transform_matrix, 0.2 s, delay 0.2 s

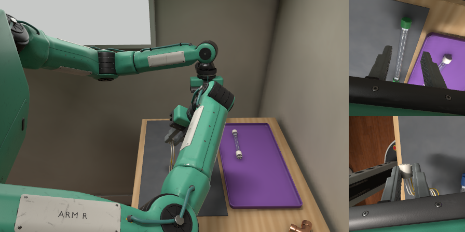R 493 179 113, -51 27 -81, 85 1 -53, 18. L 638 372 76, -2 -26 -97, 100 -9 1, 46. Camera 416 -518 695, 10 81 -58, 99 -12 -1
right matrix: 0.137 0.847 -0.514 0.493 0.962 0.010 0.272 0.179 0.236 -0.532 -0.813 0.113; gripper: 0.018
left matrix: 0.085 0.996 -0.017 0.638 0.963 -0.087 -0.255 0.372 -0.256 0.005 -0.967 0.076; gripper: 0.046

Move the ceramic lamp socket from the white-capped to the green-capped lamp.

right matrix: 0.137 0.847 -0.514 0.493 0.962 0.010 0.273 0.179 0.237 -0.531 -0.813 0.113; gripper: 0.000
left matrix: 0.079 0.997 -0.018 0.633 0.965 -0.081 -0.249 0.376 -0.249 0.003 -0.968 0.076
